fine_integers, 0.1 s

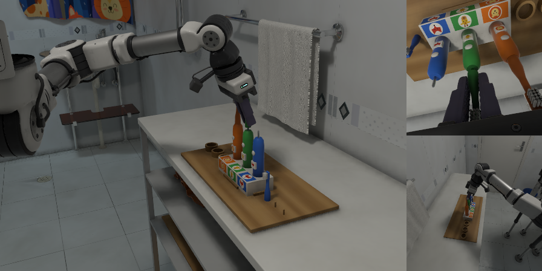R 759 -90 171, 32 -14 -94, 40 92 0, 13. Camera 16 -715 507, 64 68 -36, 71 -70 -4
75932,-8984,17111,5719,27271,-1009,1342

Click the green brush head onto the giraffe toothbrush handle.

75955,-8990,15840,5726,27298,-999,739
